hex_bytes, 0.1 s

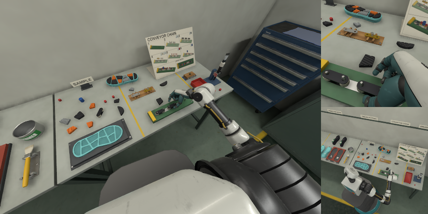R 83 551 413, -46 86 -23, -49 -2 87, 29, tips 15 16 125, 15 77 126, 6 43 74, -10 40 65, -21 39 59. Base. Camera 601, 1 82 57, 100 -1 0

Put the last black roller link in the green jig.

8788857CF83680079DB0C800800800800800800800800800800800800800800800800800800
